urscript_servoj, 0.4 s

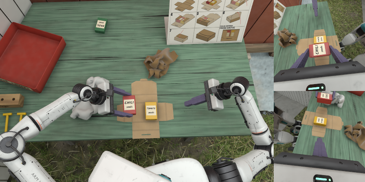R joints 3 55 14 117 -85 96 -50, 377 -284 95, 14 60 -79, 97 -23 0, 0. L joints 107 31 -118 97 -39 45 -63, 439 -15 117, -13 -63 -76, -98 20 1, 88. Torso joints 294. Base. Camera 121 32 1144, 34 -9 -94, -27 -96 0
servoj([0.0474, 0.9639, 0.2367, 2.0431, -1.4795, 1.6722, -0.8765]) # right
rq_move(255) # right
servoj([1.8744, 0.5355, -2.0562, 1.6893, -0.6764, 0.7812, -1.0961]) # left
rq_move(80) # left
set_torso([0.294])
set_base([0.000, 0.000, 0.0000])

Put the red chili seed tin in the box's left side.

servoj([0.0459, 0.9634, 0.2384, 2.0430, -1.4789, 1.6721, -0.8775]) # right
servoj([1.7908, 0.4206, -2.0837, 1.6501, -0.6852, 0.6842, -1.1249]) # left
rq_move(98) # left
set_base([0.000, 0.000, -0.0001])
